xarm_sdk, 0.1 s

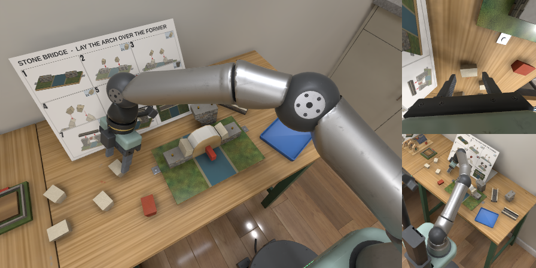R 597 439 51, -13 38 -91, -95 -33 0, 62. Camera 247 386 598, 48 -29 -82, -48 -88 3
arm.set_servo_cartesian([596.7, 439.1, 50.6, 180.0, 23.9, -71.0])
arm.set_gripper_position(477)

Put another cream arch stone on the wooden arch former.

arm.set_servo_cartesian([596.0, 440.3, 46.4, 180.0, 24.0, -71.0])
